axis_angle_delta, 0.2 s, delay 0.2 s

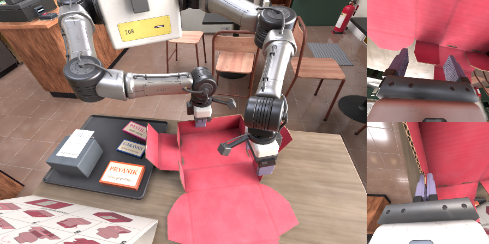R 460 113 927, 0 -7 -100, 99 -15 1, 2. L 666 225 953, 6 11 -99, -99 16 -4, 80. Camera 917 -16 1434, -68 10 -72, 23 97 -8

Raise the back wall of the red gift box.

right position: -0.2 -0.1 -0.9; rotation: -0.52 0.64 -0.57 0.7; gripper: 0.0
left position: 0.6 1.0 -4.0; rotation: 0.89 -0.44 -0.13 1.2
